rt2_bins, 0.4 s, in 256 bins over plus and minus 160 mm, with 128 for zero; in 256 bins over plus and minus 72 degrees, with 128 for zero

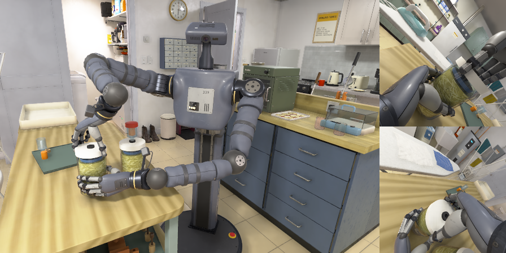R 564 -249 175, -4 -1 -100, 7 -100 0, 91, tips 16 -5 125, 21 100 125, 4 101 126, -12 97 122, -27 93 108. L 562 -244 90, -26 -96 -5, -97 26 1, 88, tips 13 5 125, 20 -98 126, 3 -98 125, -14 -98 122, -29 -95 107. Base. Camera 1146 287 502, -91 -29 -31, -32 95 4

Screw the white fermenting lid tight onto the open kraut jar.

0 128 128 128 128 128 128 53 127 127 129 128 128 128 128 128 128 128 129 128 128 128 128 127 128 126 128 127 128 62 128 128 128 128 128 128 128 128 128 128 128 128 128 128 128 128 128 128
